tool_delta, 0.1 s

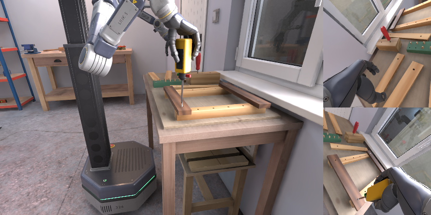R 67 68 602, 6 100 0, 84 -5 55, 35, tips 0 16 122, 21 63 124, 4 69 125, -12 73 122, -27 65 109. L 75 126 1324, 0 100 0, -90 0 44, 60, tips 15 -9 125, 23 -84 126, 6 -84 125, -10 -40 66, -22 -39 59. Base. Camera 1065, -1 39 92, 100 2 0

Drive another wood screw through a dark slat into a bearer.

R501500502500500500485t505519497i499491498m500493498r500497499l500500500 L500500500500500500501t500500500i500500500m500500500r500500500l500500500 B500500500
